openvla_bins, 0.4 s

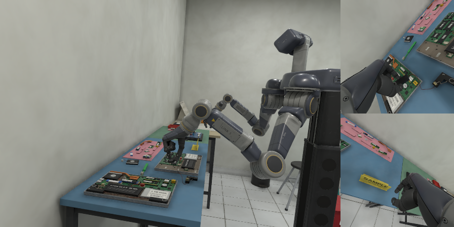R 270 90 1627, -6 99 11, -93 -10 36, 6, tips 15 32 124, 15 61 126, 6 44 74, -10 40 66, -22 39 60. L 12 176 923, -6 99 11, 88 11 -47, 5, tips 16 -33 125, 16 -61 126, 7 -45 63, -10 -43 56, -22 -42 51. Base. Camera 404, 7 -99 -11

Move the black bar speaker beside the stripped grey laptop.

128 128 128 128 128 128 16 128 128 128 128 128 128 128 128 128 128 128 128 128 128 128 112 145 188 126 160 132 0 128 128 128 128 128 128 128 128 128 128 128 128 128 128 128 128 128 128
